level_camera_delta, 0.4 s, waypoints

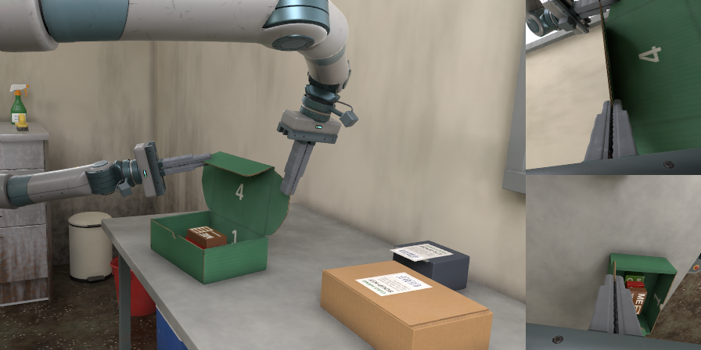R 65 233 1098, -26 95 16, -79 -12 -60, 2. L -130 207 1278, 98 -22 5, 20 96 17, 2. Base. Camera 434, 1 19 98, 100 -4 0

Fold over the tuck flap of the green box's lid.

R497500502500500502498 L499506499500499496498 B500500500
